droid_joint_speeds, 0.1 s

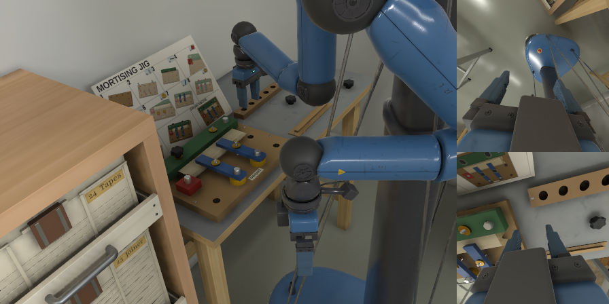R joints 53 -9 116 1 -107 -16, 258 -453 892, 1 1 -100, -60 -80 -1, 52. L joints 1 -51 145 0 -94 -1, 139 216 925, 0 0 -100, 0 -100 0, 94. Torso joints 756. Base. Camera 180 807 1596, 11 -81 -58, -99 -6 -11

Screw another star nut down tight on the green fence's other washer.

[0.79, 0.21, -0.37, -0.07, 0.13, -1.95, 0.44, -0.01, 0.00, 0.00, 0.00, 0.00, 0.01, 0.00, 0.000, 0.000, 0.000, 0.00]
